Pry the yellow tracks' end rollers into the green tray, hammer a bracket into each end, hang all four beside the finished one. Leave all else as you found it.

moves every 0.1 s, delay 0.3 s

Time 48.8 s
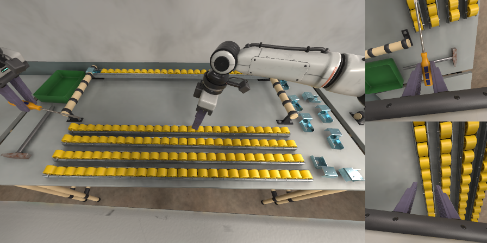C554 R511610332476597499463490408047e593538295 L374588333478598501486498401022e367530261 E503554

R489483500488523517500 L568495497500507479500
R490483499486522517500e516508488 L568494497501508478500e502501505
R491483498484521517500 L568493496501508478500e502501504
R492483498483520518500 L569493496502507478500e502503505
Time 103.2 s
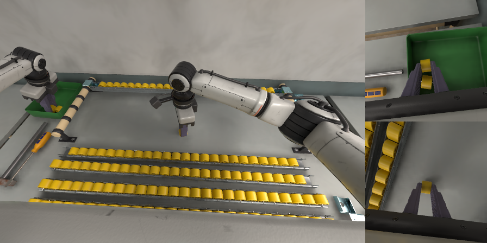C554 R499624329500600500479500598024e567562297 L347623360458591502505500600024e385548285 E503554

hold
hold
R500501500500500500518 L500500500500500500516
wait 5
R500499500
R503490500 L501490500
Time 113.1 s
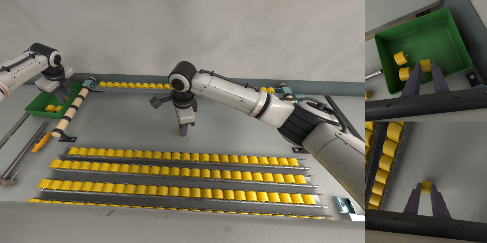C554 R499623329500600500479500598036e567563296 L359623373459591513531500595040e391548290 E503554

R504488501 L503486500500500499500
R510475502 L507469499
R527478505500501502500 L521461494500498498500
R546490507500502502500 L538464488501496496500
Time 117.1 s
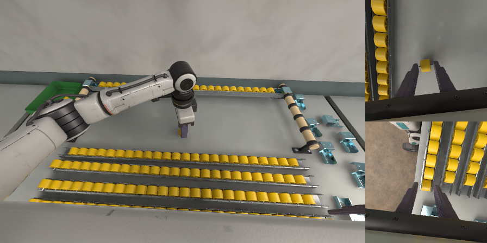C554 R604619252491600500504500600042e626501199 L499624329500600500479500598040e430565300 E503554

hold
hold
R499501500500500496500
R499501499500501492500
R499501500500501493500
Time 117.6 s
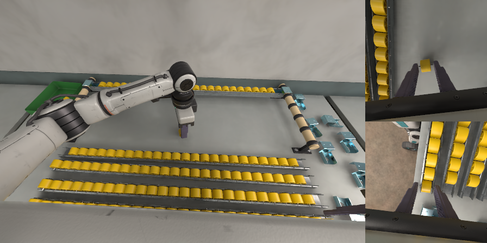C554 R604621251491600500504500600042e626502200 L499624329500600500479500598040e430565300 E503554

R500500500
hold
hold
L500500500500500500460
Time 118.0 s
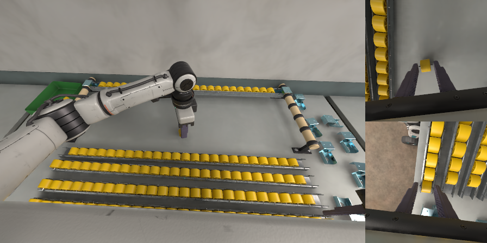C554 R604622251500600500505500600042e627503201 L499624329500600500479500598040e430565300 E503554

hold
hold
hold
hold
hold
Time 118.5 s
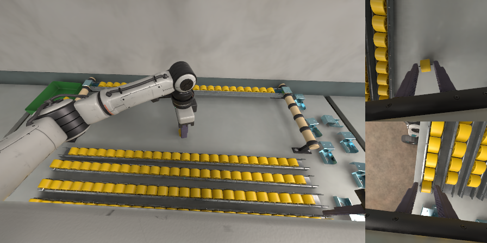C554 R604622251500600500505500600042e627503201 L499624329500600500479500598025e430565300 E503554

L500499500
L499489500
L496476501500501500500
L478476506501504501500
L456484513503508503500
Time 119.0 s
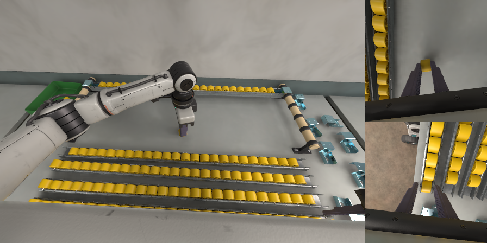C554 R604622251500600500505500600042e627503201 L499622329500600500479500598024e430564301 E503554

L443489516503510504500
L440491516503511504500
L440491517504511505500e457485489
L440491517504511505500
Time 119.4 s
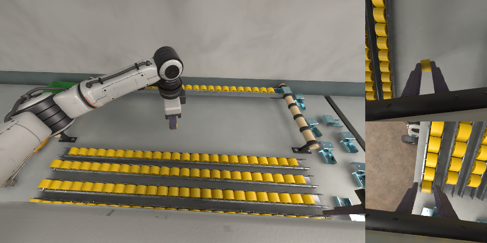C554 R604622251500600500505500600042e627503201 L483614333497600504489496599024e417560300 E503554

L440491517503511505500
L440491517503511505500
L440490517503511506500
L440491517503511506500
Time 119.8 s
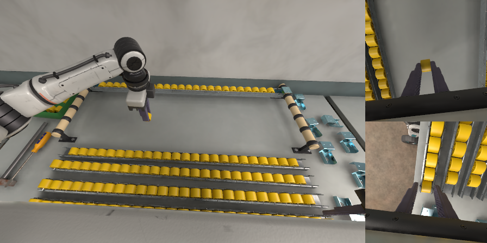C554 R604622251500600500505500600042e627503201 L457610341492599510507490599024e399554294 E503554

L440491518503511506500
L440490518503511506500
L441490517503511506500
L440491517502511507500
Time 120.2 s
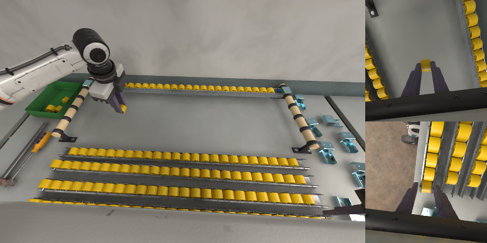C554 R604622251500600500505500600042e627503201 L430606348486598516524488596024e386548285 E503554

L440492517502511507500
L440493517502510507500e485489483
L440495517502510507500
L440498517502511507500
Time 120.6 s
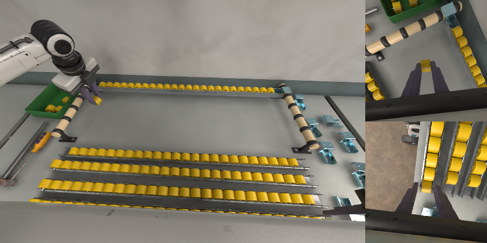C554 R604622251500600500505500600042e627503201 L404602356480596522541488590024e378544277 E503554

L440502517502511507500
L440505517502511507500
L441509517502510508500
L442513517502510508500
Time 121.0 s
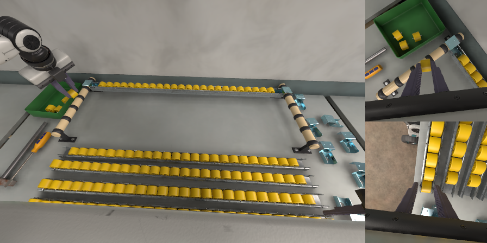C554 R604621251500600500505500600042e627503201 L378601363475593527556490583024e374541272 E503554

L444519516502510508500
L447523516502509507500
L457528513501507506500
L470530510501505505500
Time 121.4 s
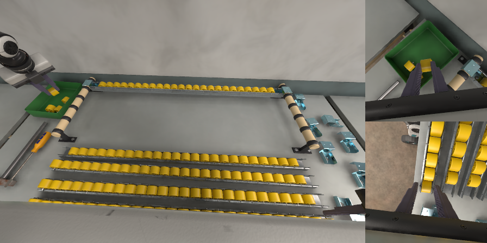C554 R604621251500600500505500600042e627503201 L352606370470589533568496573024e374543272 E503554

L485530506501503503500
L496528502
L501519501
hold
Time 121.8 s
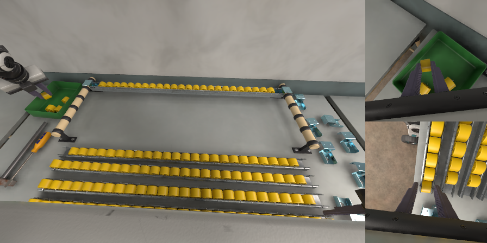C554 R604621251500600500505500600042e627503201 L338618374467587537574500567024e378548277 E503554

L502502500
hold
L502502500500500500516
hold
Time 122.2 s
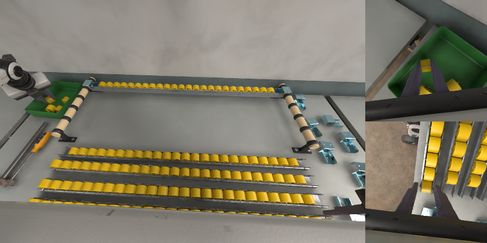C554 R604622251500600500505500600042e627503201 L338623374467587537574499567024e379550278 E503554

hold
L501502500499501499500
hold
hold
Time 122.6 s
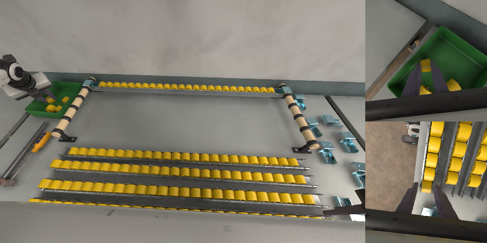C554 R604622251500600500505500600042e627503201 L338623374466586538574500567040e379550277 E503554

L501498500
L502485498500499500500e494491496
L503469494500498499500e488484490
L513468478499494495500e480483477
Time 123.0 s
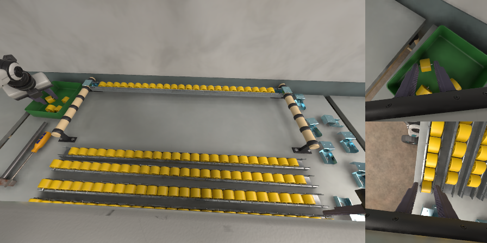C554 R604621251500600500505500600042e627503201 L338623374467587537574500567040e379550278 E503554

L525478460497490491500e475483464
L531486449496488489500
L533490446496487488500
L534491446496486488500
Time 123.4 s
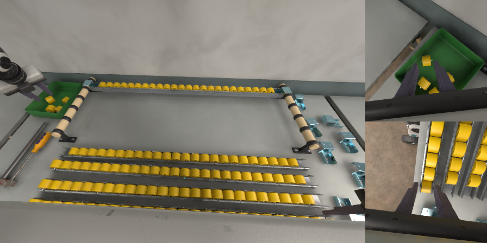C554 R604621251500600500505500600042e627503201 L344611365470589534568496573040e371543268 E503554

L534491446495486489500
L535491445494486489500
L535492445494485489500
L534494445493485490500
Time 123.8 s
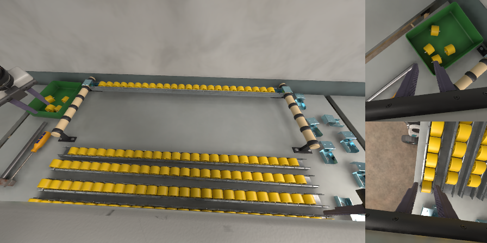C554 R604621251500600500505500600042e627503201 L358606342479595524551490585040e364537251 E503554

L534497445493485490500
L534503446493485490500
L534509447492485491500
L532519450492486492500
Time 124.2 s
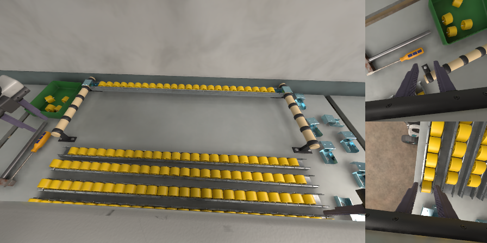C554 R604621251500600500505500600042e627503201 L373603318488599513530491595040e361531238 E503554

L529529454493488493500
L520523469496492495500
hold
L501501499499499499500
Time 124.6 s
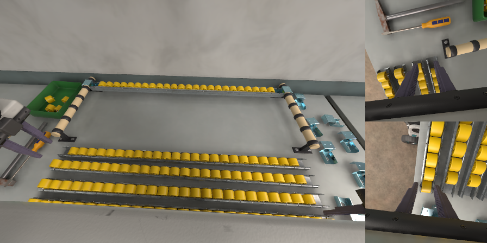C554 R604621251500600500505500600042e627503201 L387611297498600502510499600040e361526228 E503554

L500500501
hold
L499506500
L498514500
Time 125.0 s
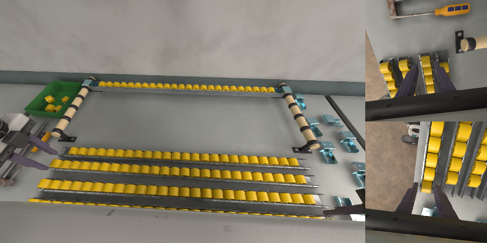C554 R604621251500600500505500600042e627503201 L389613294500600500506500600040e361525227 E503554

L499517500
L499515500
L500509500
hold
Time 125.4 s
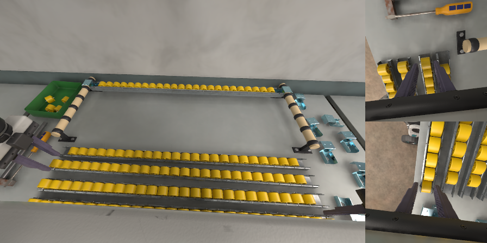C554 R604621251500600500505500600042e627503201 L388618294500600500506500600040e361526228 E503554

hold
L500500500500500500460
hold
hold
hold
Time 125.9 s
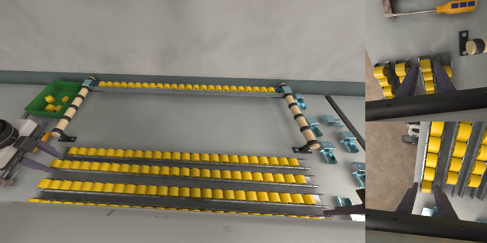C554 R604621251500600500505500600042e627503201 L388620294500600500506500600040e361526229 E503554

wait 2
L500499500
L500489500
L499475501500501500500
L495465512502504501500
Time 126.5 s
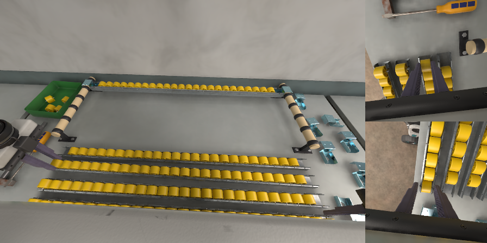C554 R604621251500600500505500600042e627503201 L388620294500600500506500600024e361526229 E503554

L490461525504508502500
L485465537505512504500
L482473544506514505500
L480485549507515506500
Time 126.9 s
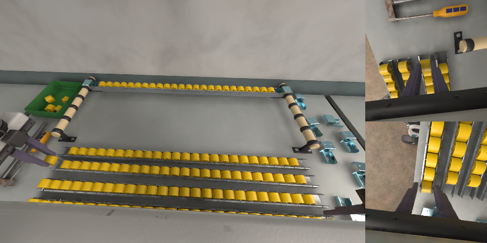C554 R604621251500600500505500600042e627503201 L387609298499600502510498599024e361526228 E503554

L478495554509517507500
L477501556509518508500
L476504557509517508500e503511528
L476508556508517509500e505509528
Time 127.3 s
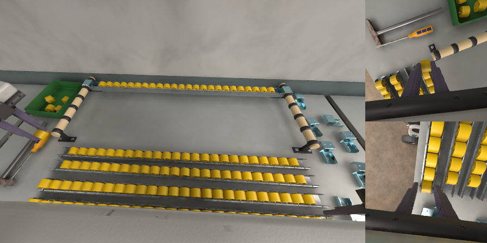C554 R604621251500600500505500600042e627503201 L379599317494599512532491594024e361531239 E503554

L477510556508517510500
L477512556508517511500
L477513555508516511500
L477514555508516512500
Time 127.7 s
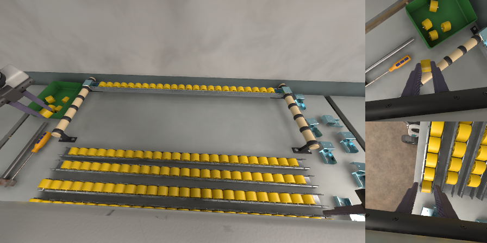C554 R604622251500600500505500600042e627503201 L369602341487596525557486581024e364536252 E503554

L477514555507516512500
L477514555507516513500
L478514554507515513500
L483519542505511511500
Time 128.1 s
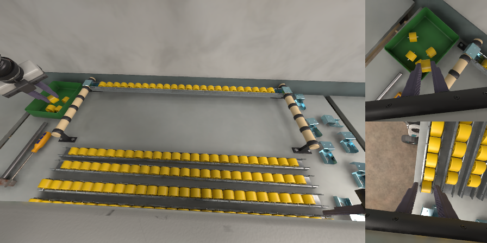C554 R604622251500600500505500600042e627503201 L359607365480590539577490563024e370543266 E503554

L488523527504507508500
L493526513
L497525504
L500517500
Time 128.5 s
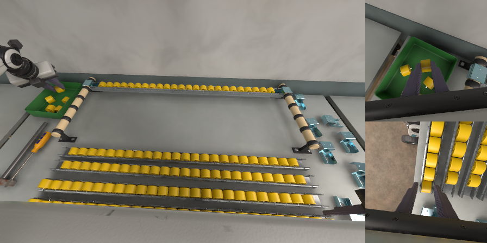C554 R604622251500600500505500600042e627503201 L351614385475584549588499547024e380549279 E503554

hold
L500503500500501500500
hold
hold
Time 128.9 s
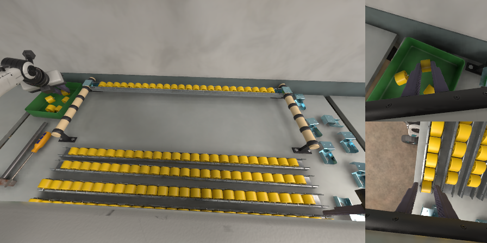C554 R604622251500600500505500600042e627503201 L350622387474582551589500546024e382552280 E503554

L500501500
hold
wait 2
L500501500500500500516
hold
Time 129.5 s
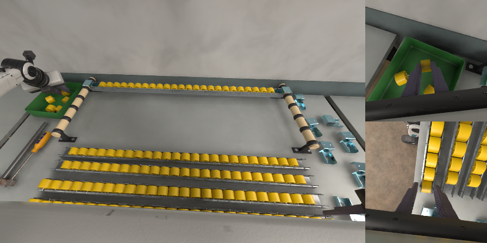C554 R604622251500600500505500600042e627503201 L350622387474582551589500545024e382552280 E503554

hold
hold
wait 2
L500499501
L500489499
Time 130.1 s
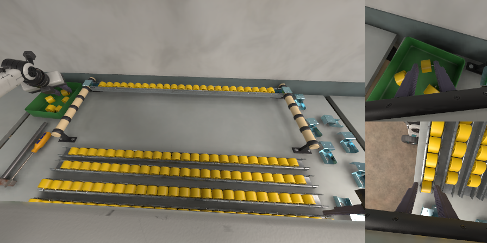C554 R604622251500600500505500600042e627503201 L350623387474582551589500545040e382552280 E503554

L501474497500499499500
L505470483499495496500
L513478462497491492500
L517486448495488490500
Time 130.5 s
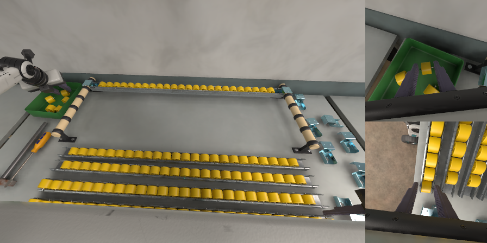C554 R604622251500600500505500600042e627503201 L350617386474582551589500546040e380550279 E503554

L519489444495487489500
L520490444495487489500
L519490444494486489500
L519491443494486489500
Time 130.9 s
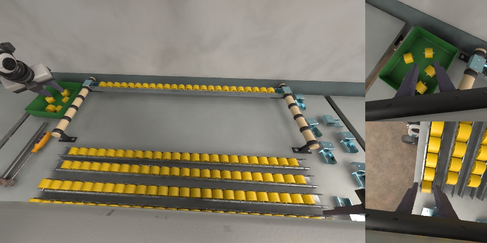C554 R604622251500600500505500600042e627503201 L357609367478587543580491560040e369544263 E503554

L520493443493486490500
L520494442493485490500
L520496442493485490500
L520499442493485491500
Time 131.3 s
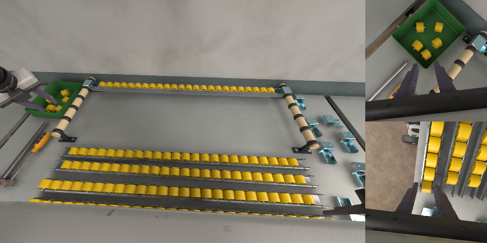C554 R604622251500600500505500600042e627503201 L365605343483593532564485575040e363536247 E503554

L520502443493485492500
L520506442492484492500e500485470
L520509442492484492500
L520512444492485493500
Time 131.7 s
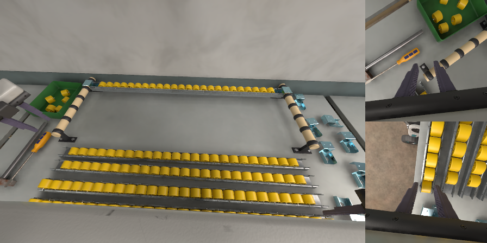C554 R604622251500600500505500600042e627503201 L373604318489597521544486589040e361527233 E503554

L520516444492485493500
L519517445492485494500
L519517445492485495500
L514512459493489496500
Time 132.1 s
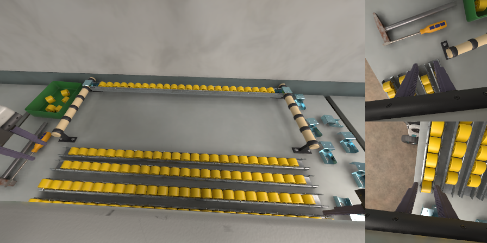C554 R604622251500600500505500600042e627503201 L382609294495600509521492598040e363520220 E503554

L507505482
L502501497499499499500
hold
hold
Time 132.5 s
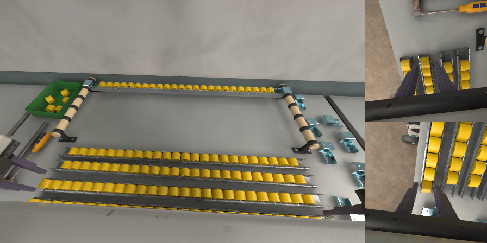C554 R604622251500600500505500600042e627503201 L388614277500600500505500600040e365515213 E503554

L499505501
L498512502e497507504
L499516501
L500515501
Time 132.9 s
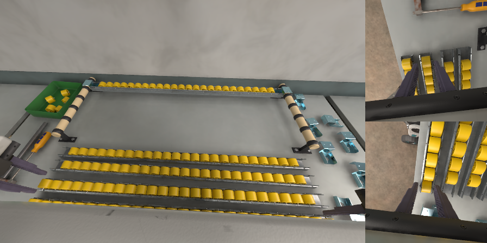C554 R604622251500600500505500600042e627503201 L388615277500600500505500600040e365515214 E503554

L500510500
L500504500
hold
hold
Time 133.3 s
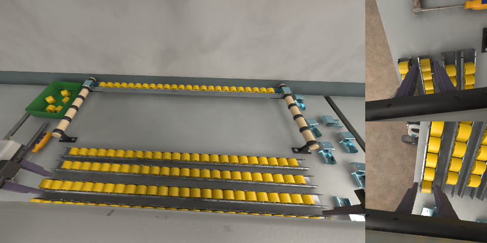C554 R604622251500600500505500600042e627503201 L388621278500600500505500600040e364518216 E503554

L500500500500500500460
hold
hold
hold
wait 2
